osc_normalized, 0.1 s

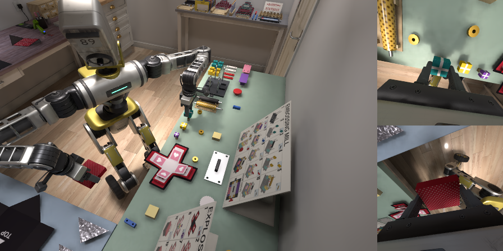R 310 -282 104, -12 28 -95, -92 -39 0, 86. L 274 267 69, 0 0 -100, 46 -89 0, 39. Base. Camera 832 -266 774, -50 48 -72, 67 74 2

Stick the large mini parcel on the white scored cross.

[0.000, 0.000, 0.000, 0.000, 0.000, 0.000, -0.52, 0.049, -0.081, 0.048, 0.001, 0.001, -0.007, 0.34, 0.000, 0.000, 0.000]
